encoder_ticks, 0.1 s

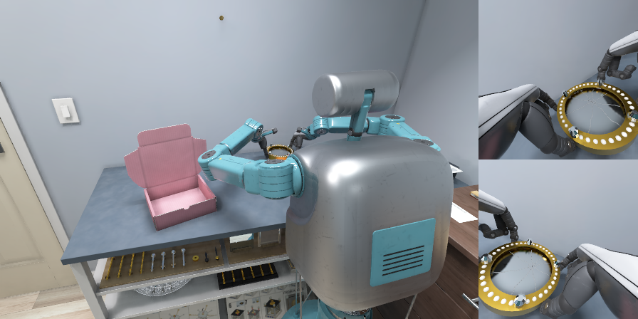R joints 102 33 -91 102 49 -65 95, 630 -68 56, 8 35 -93, 98 -17 2, 45, tips 13 5 124, 15 86 125, 6 44 69. L joints 87 31 -67 90 58 -62 54, 652 66 57, -4 -35 -93, -99 17 -2, 41, tips 13 -9 124, 15 -86 125, 6 -44 70. Torso joints 163. Base. Camera -435 484 644, 85 -22 -48, -25 -97 -1
3211,2424,1014,3210,2608,1306,3132,45,13,5,124,15,86,125,6,44,69,3035,2400,1281,3074,2714,1344,2657,41,13,-9,124,15,-86,125,6,-44,70,163,0,0,2048

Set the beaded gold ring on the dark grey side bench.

3225,2423,1026,3218,2625,1291,3128,42,16,6,124,16,83,125,6,44,69,3048,2401,1290,3083,2725,1327,2659,40,15,-9,124,15,-85,126,6,-44,71,163,0,0,2048
